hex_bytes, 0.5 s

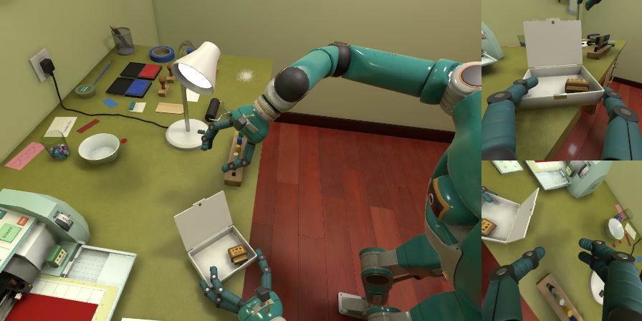R -32 500 490, -65 73 -20, -66 -43 62, 51, tips 0 -35 146, 12 34 147, -12 34 147. L 13 649 282, -49 18 85, 87 8 49, 113, tips 0 71 147, 12 -44 150, -12 -73 145. Camera 1422, 3 72 69, 100 -4 0

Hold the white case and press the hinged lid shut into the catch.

8008008008008008009678008008008008008008008008008438A09288807F87E220E8008C17C180076A7F18007617DE
